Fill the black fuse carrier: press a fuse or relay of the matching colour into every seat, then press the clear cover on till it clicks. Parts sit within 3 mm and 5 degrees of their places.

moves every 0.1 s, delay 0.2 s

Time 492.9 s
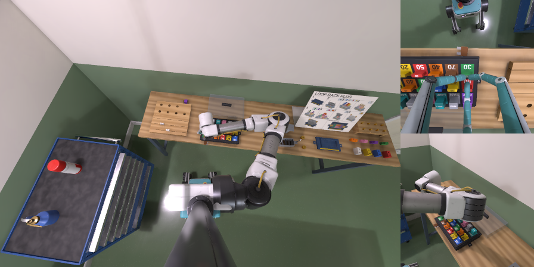C569 R510761353501599514420493560010t500489698i509505697m489507700e598673329

Rt500504499i494496498m511494496
Rt500507498i489493496m513492494
R499508499t500504499i494496498m506496497
R499505499t500500501i498499500m502499499
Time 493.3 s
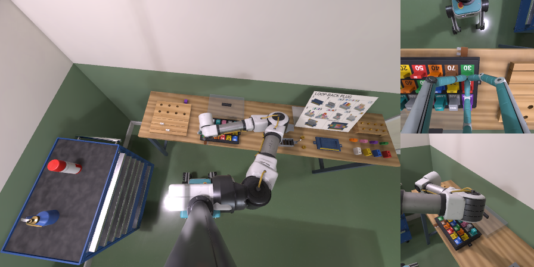C569 R510762353502599514420493560000t500493696i505503696m495502697e597674329

R499496499t500488504i509505503m491506502
R502486502t500466505i530517505m471517504
R512480518t500451503i543524503m459524502
R525477537t500462500i535520500m466520500
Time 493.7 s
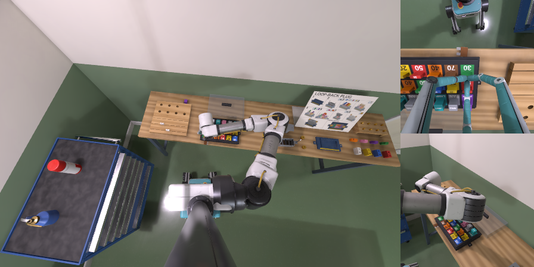C569 R510762353501599514420493560009t500489698i509505698m490506698e597673329

R536480555500500500500e521477491
R543484565499500500500t500496499
R545486570
R545487571499500500500
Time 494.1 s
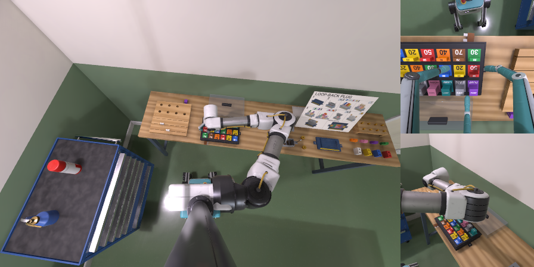C569 R519756364502599513420493560102t500442700i549528700m451529700e602668327

R545488570
R545487570e497490503
R545487570500500500500e492491506
R545487570500500500500e486492510
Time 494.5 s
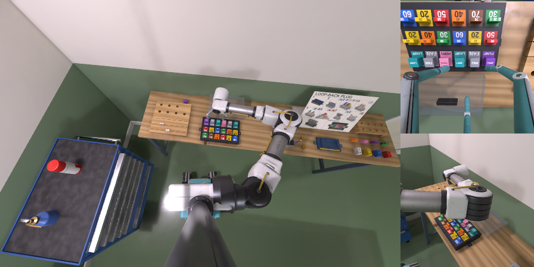C569 R535752390501599511420494560102t500443699i550529699m450529700e605663325

R543489567e481496513
R540492561500500500500e477499515
R529502544
R517511526
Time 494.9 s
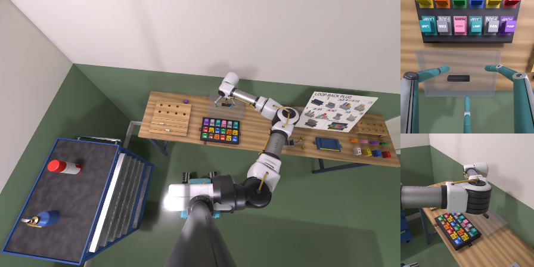C569 R548749410501599510420494560102t500443699i550529699m450529700e601661328

R506513509
R502507502501500499500
R500502499
hold
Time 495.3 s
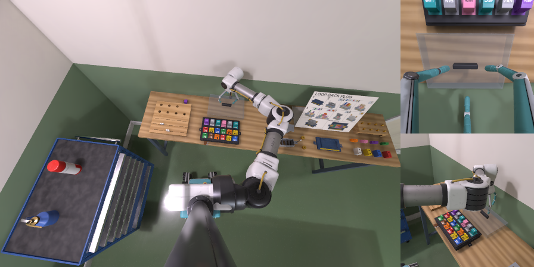C569 R554752419501599510420494560103t500443699i550529699m450529700e596662330

hold
hold
hold
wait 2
R499498498
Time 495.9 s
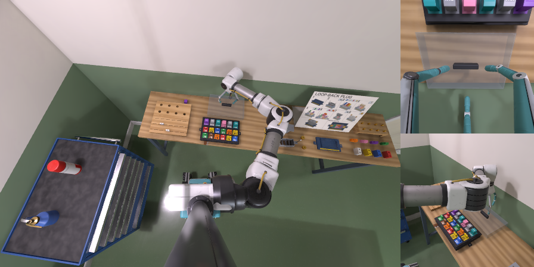C569 R555752419501599511420495560103t500443699i550529699m450529700e595663330

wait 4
R501508501
R504518503500501500500
R504527503
R503528503500501500500
R501527501
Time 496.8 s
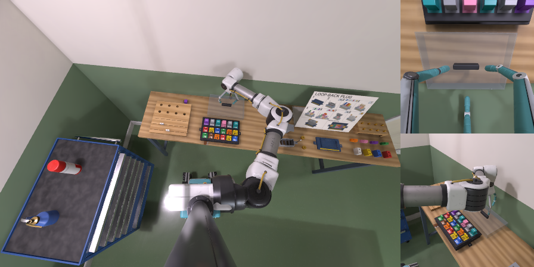C569 R556756420501599510420495560103t500443699i550529699m450529700e594665331

R500523500
R499516499
hold
hold
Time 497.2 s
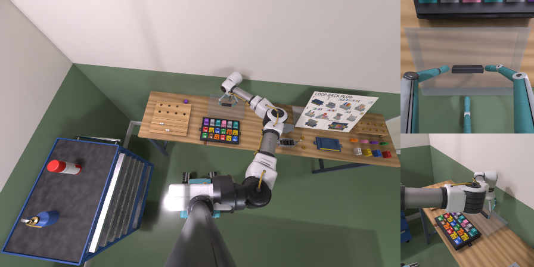C569 R556765420501599510421495561103t500443699i550529699m450529700e592670331

hold
hold
hold
Rt500506500i495497500m505497500
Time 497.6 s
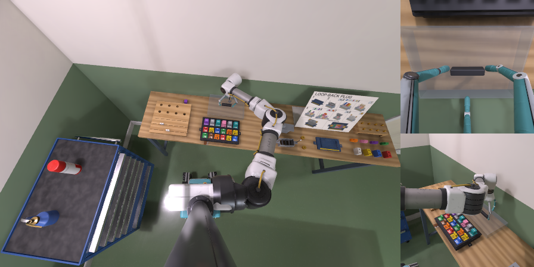C569 R556766421501599510421495561103t500443699i550529699m450529700e592670331

Rt500512500i490494500m510494500
Ri489494500m510494500
Rt500503500i495497500m504498500
Rt500507499i491493499m506497499
Rt500510499i486491499m509495499
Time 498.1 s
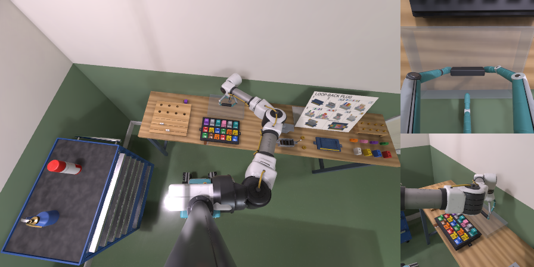C569 R556766420501599510421495561087t500450699i545527699m460523700e592670331

hold
Rt500515499i483488499m509495499
Ri484486498
Ri485485498
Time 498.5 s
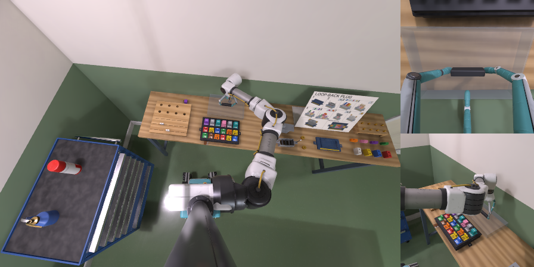C569 R556766420501599510421495561078t500451699i543528699m469518698e592670331

Rt500512499i487484499m499500500
Rt500509499i491486499m496502500
Rt500507500i494488500m493504501
Rt500506500i495488500m493504501
R499498498t500510499i490485499m501500500
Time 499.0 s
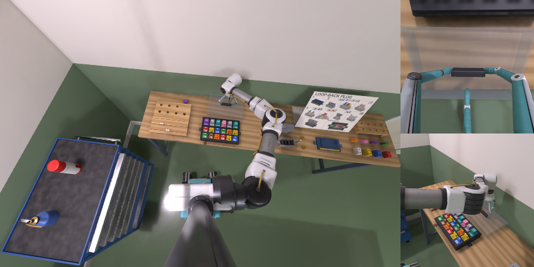C569 R556766421501599510421495561076t500452699i542529699m470517698e592670331

R499493498t500513499i487483498m506496499
R499486498m507496499
R499475499t500514499i487482498e503486501
R499464499t500513499i487483498
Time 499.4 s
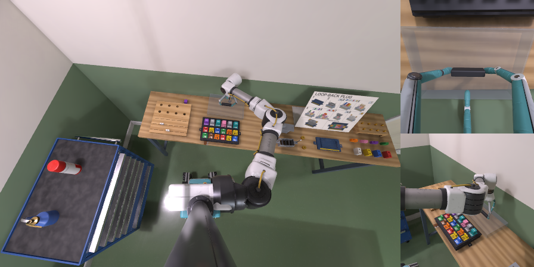C569 R556766420501599510421495561076t500452699i543528700m470517698e593670331

R498455496t500512499i489484498m498501500
R497452491t500510499i490486499m496502501
R493459477t500509499i492487499m495503501
R489470463t500510499i490486498m498501500
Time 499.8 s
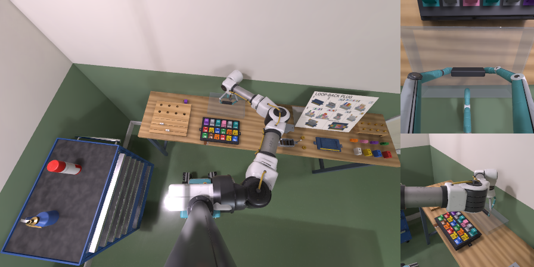C569 R556757420501599511421495561075t500452699i543528700m472516698e594665330

R486483450t500513499i487483498m503498500e529491482
R484490445i485483497m505497499e529494481
R483495442e527496481
R482498441i486483498e525499481
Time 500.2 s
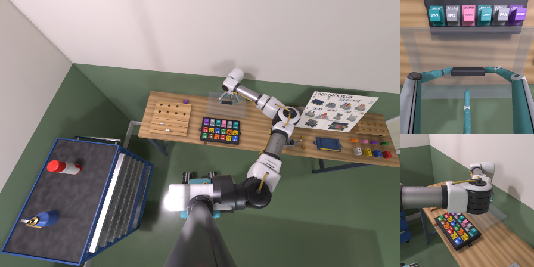C569 R554747411502599511421495561078t500452699i544528700m469518698e602660326

R483498440t500511499i488484498m498501500e523500482
R482498440499499500500t500510499i490486499m496502501e520500483
R483499441t500509499i491487499m495503501e518501484
R483498443t500511499i489485498m499501500e516501485
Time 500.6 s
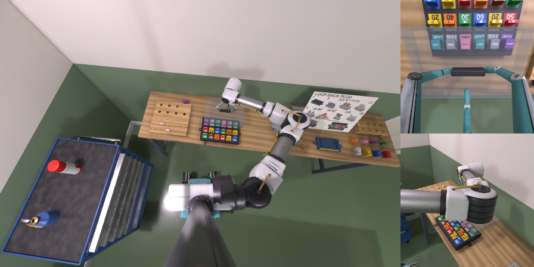C569 R547746390501599511421494561076t500452699i544527700m472516698e613659319

R485501449t500513498i485484497m503499499e513503487
R487505456m504498499e510505490
R491510470e506507493
R494515482t500513499i485483498e503508496
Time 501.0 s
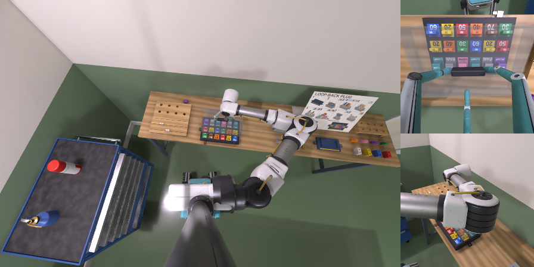C569 R542747373502599511420495560077t500452699i545527700m471517698e617660315

R497516493i486484498
R498515497t500512499i487484498m499501500
R499510499t500511499i488485498m498501501
hold
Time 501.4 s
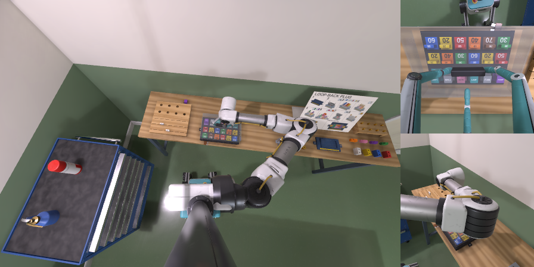C569 R541751367502599511420495560075t500452699i544527700m472516698e617663314

R499500498t500512499i487485498
Rt500513499i486484498m502499500
Ri485483498m502498499
Ri486483498
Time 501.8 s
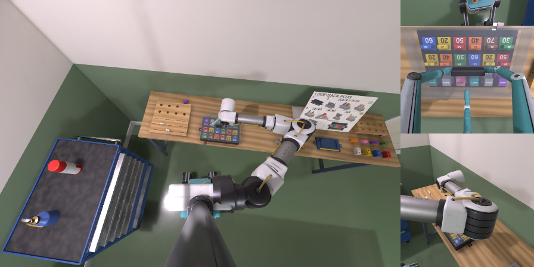C569 R541754367501599510420495560077t500452699i544527700m470517698e617664314

R499499498t500512499i487484498m499500500
R499501498500501500500t500511499i488485498m498502500
R499503498i489486498m497502500
R499504498i488485498
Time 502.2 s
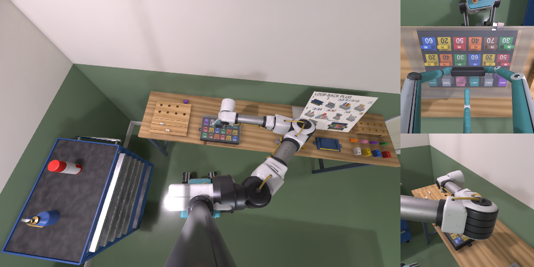C569 R541755367501599510420495560075t500452699i544527700m472516698e617664314

R499504499t500513499i486483498m502499500
R499504499
R499503499
R499504498
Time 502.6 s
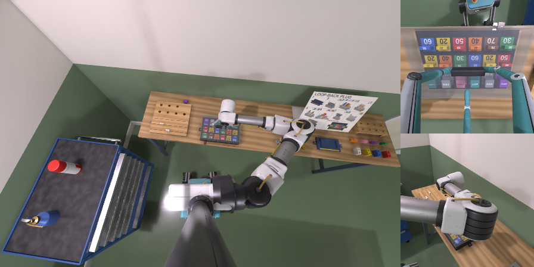C569 R541756366501599510421495561077t500452699i544527700m470517698e617665314

hold
R498501498t500512499i487484498m499501500
Ri488485498
Rt500512499m498501500
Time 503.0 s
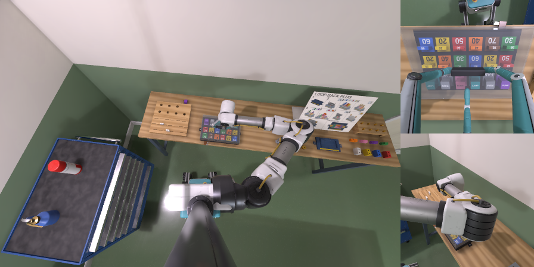C569 R541758366501599510421495561075t500452699i544527700m472516698e617666314

Ri488484498m499500500
Rt500514499i487483498m501499500
R499500499i486483498m502499500
R499502499
R499505499
R499507499t500513499i487484498
R499510499i488484498m499501500
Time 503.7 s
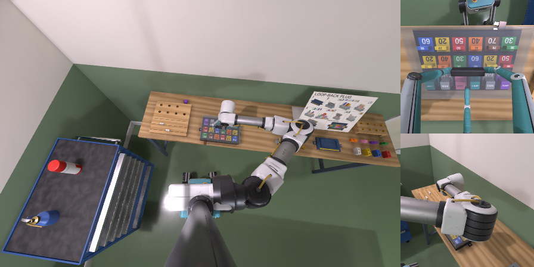C569 R541758367501599510421495561075t500451699i544527699m472516698e617666314

R499513499t500512499i489485498m498501500
R499515498i486491499
Rt500514499i485490499
R499514498i484490499m501499500
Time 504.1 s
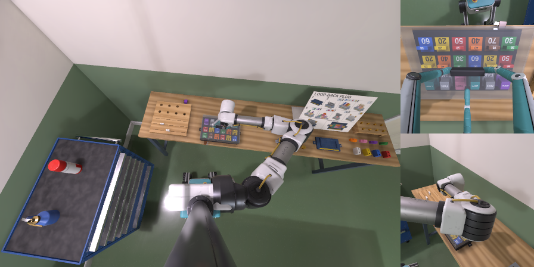C569 R541759368501599510420495560076t500450699i544526698m471517698e617667316

Rt500514499m502499500
hold
Rt500513500i486489500m499500500
Rt500511500i488490500m497502500
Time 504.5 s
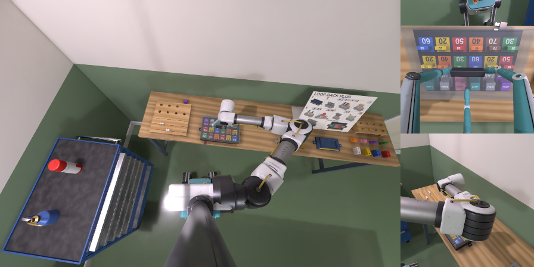C568 R541759368501600509420496560075t500451698i543527698m472516698e616667317

Rt500506500i494495500m499501500
R499511498t500501500i500500501m501499500
R499508498t500499500i501501500m501499500
R499506498t500498500i502502501m499500500
R499503498t500498501m498501500
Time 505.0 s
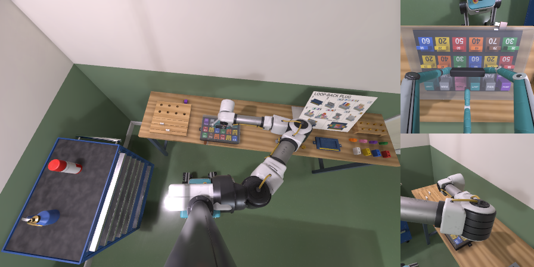C569 R541759368501600509420496560076t500450698i543527697m471516698e616667317

R499501497t500497501i503503501m497502500
R500500497t500491501i509505502m488507501
R500499497t500484501i516508502m479513501
Rt500482501i518509502m480512501
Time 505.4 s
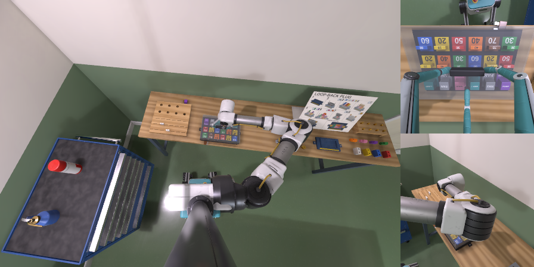C569 R540759367501600509420496560080t500448698i545527697m470517698e616667316

Rt500487501i518508501
R499497498t500501500i515506500
R498489498t500508500i512505499
R498478497t500504500i500499500
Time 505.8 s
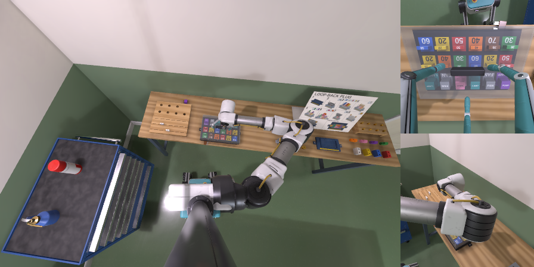C569 R541758367501599510421494561119t500429699i556534700m448530699e617666314

R499467497t500504500i490495500e506483497
R499463491i489494500e508480495
R497462481500499500500t500511500i489494501m512493500
R496467474499499500500t500527498i471483499m532481497
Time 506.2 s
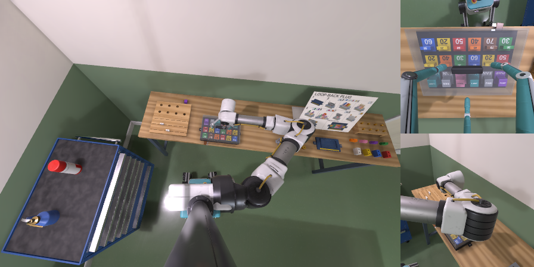C569 R541753366501599510421495561119t500435699i561535700m447531699e618664314

R496474472t500498500i499500500m497502500
R497483477
R498490486499499499500
hold
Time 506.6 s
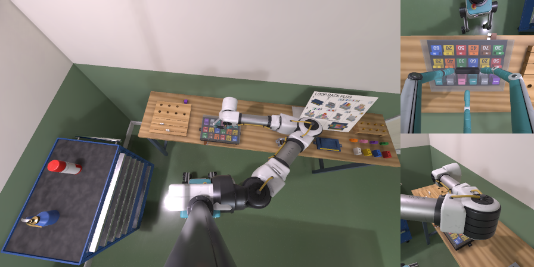C569 R540742360501599510420495560075t500454699i539523700m466520699e620658312

hold
Ri501500500
hold
hold
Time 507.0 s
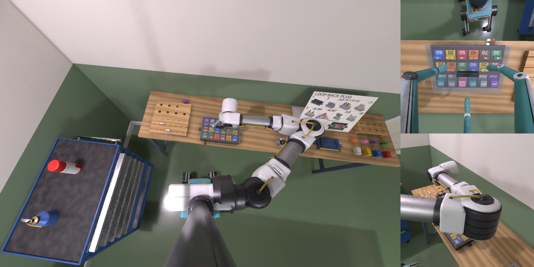C569 R540740356501600509420496559111t500438699i553531700m447531699e621657311

hold
hold
hold
hold
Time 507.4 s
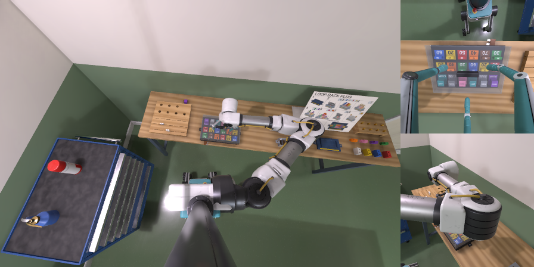C569 R540740356501600509420496559111t500438699i554531700m447531699e621657311

hold
hold
hold
hold
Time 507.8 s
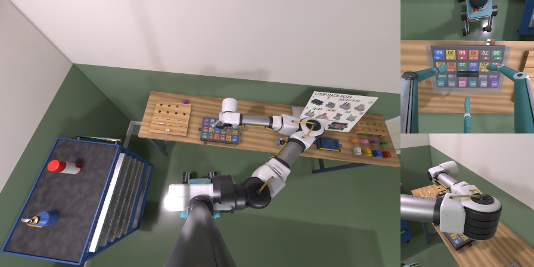C569 R540740357501600509420496559111t500438699i554531700m447531699e621657311

done
